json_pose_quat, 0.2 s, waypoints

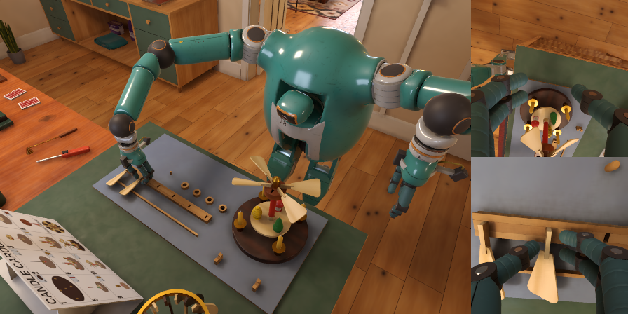R 538 -374 39, -4 0 -100, -15 99 1, 22, tips 0 -20 145, 12 19 147, -12 19 147. L 392 365 306, 0 0 -100, 99 17 0, 50, tips 0 34 145, 12 -33 147, -12 -33 147. Base. Camera 946 321 850, -59 -41 -69, -58 81 0
{"right": {"position": [0.538, -0.374, 0.039], "rotation": [0.020, 0.076, -0.997, -0.004], "gripper": 0.022, "thumb": [0.000, -0.020, 0.145], "index": [0.012, 0.019, 0.147], "middle": [-0.012, 0.019, 0.147]}, "left": {"position": [0.392, 0.365, 0.306], "rotation": [0.001, 0.645, 0.765, -0.002], "gripper": 0.050, "thumb": [0.000, 0.034, 0.145], "index": [0.012, -0.033, 0.147], "middle": [-0.012, -0.033, 0.147]}, "base": [0.000, 0.000, 0.000]}

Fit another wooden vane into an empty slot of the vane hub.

{"right": {"gripper": 0.013, "thumb": [0.000, -0.016, 0.145], "index": [0.012, 0.014, 0.147], "middle": [-0.012, 0.014, 0.147]}}
